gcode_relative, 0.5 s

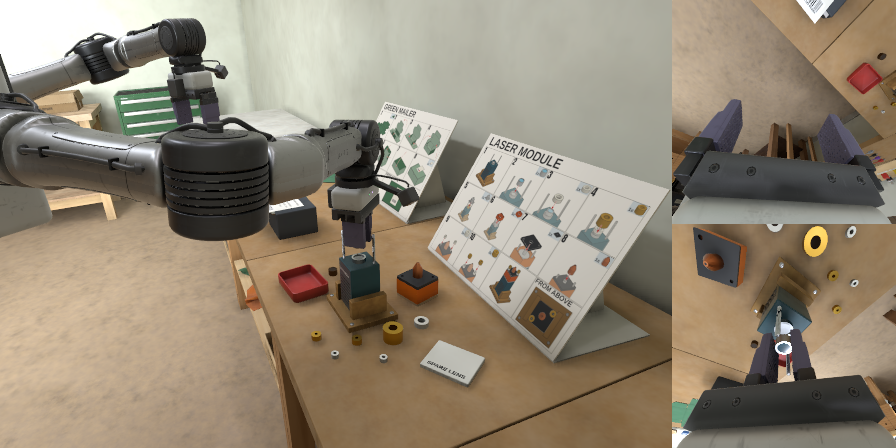R 432 -531 155, 0 0 -100, -97 -26 0, 19. L 441 -80 330, 0 0 -100, 0 -100 0, 94. Base. Camera -128 -963 495, 69 60 -40, 63 -77 -6

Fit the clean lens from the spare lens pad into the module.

T1 G91 G1 X0.4 Y0.1 Z-14.2 A0.0 B0.0 C0.0 S12.8
